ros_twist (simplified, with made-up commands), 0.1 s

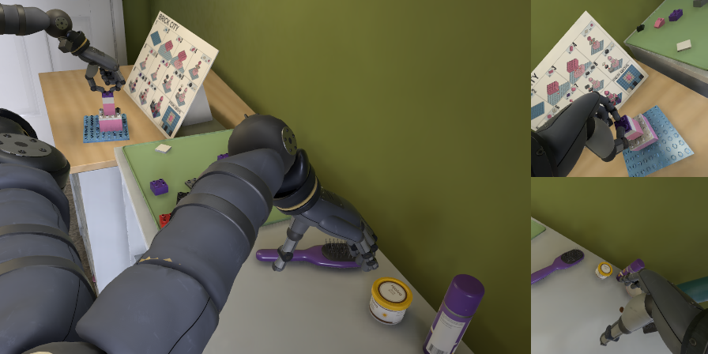R 370 -449 1051, 0 0 -100, 88 -48 0, 96, tips 15 -12 123, 21 106 124, 4 106 125, -13 107 122, -28 104 102. L 537 471 916, 0 0 -100, -89 46 0, 4, tips 17 -33 107, 18 -61 108, 6 -43 74, -10 -40 66, -21 -39 60. Base. Camera -37 -701 1492, 62 56 -56, 71 -70 9

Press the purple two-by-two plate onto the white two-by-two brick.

right_twist: {linear: {x: 0.000, y: 0.000, z: 0.000}, angular: {x: 0.00, y: 0.00, z: 0.00}}
right_gripper: {position: 0.096}
right_thumb: {thumb_x: 0.000, thumb_y: 0.000, thumb_z: 0.000}
right_index: {index_x: 0.000, index_y: 0.000, index_z: 0.000}
right_middle: {middle_x: 0.000, middle_y: 0.000, middle_z: 0.000}
right_ring: {ring_x: 0.000, ring_y: 0.000, ring_z: 0.000}
right_little: {little_x: 0.000, little_y: 0.000, little_z: 0.000}
left_twist: {linear: {x: -0.012, y: -0.016, z: -0.006}, angular: {x: 0.00, y: 0.00, z: 0.00}}
left_gripper: {position: 0.005}
left_thumb: {thumb_x: 0.000, thumb_y: 0.000, thumb_z: 0.000}
left_index: {index_x: 0.000, index_y: 0.000, index_z: 0.000}
left_middle: {middle_x: 0.000, middle_y: 0.000, middle_z: 0.000}
left_ring: {ring_x: 0.000, ring_y: 0.000, ring_z: 0.000}
left_little: {little_x: 0.000, little_y: 0.000, little_z: 0.000}
cmd_vel: {linear: {x: 0.000, y: 0.000}, angular: {z: 0.00}}
